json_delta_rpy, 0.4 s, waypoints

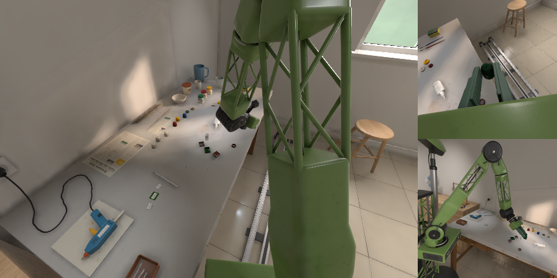R 743 40 954, 67 -53 -52, -62 -78 0, 24. Base. Head 5 42. Camera 23 202 1462, 74 7 -67, 9 -100 0

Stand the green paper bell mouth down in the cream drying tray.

{"arm": {"position": {"x": 0.3, "y": 0.3, "z": -0.1}, "grip": 0.21}, "base": {"forward": 0.0, "left": 0.0, "turn_left": 1.2}, "head": {"pan": 0.1, "tilt": 0.0}}
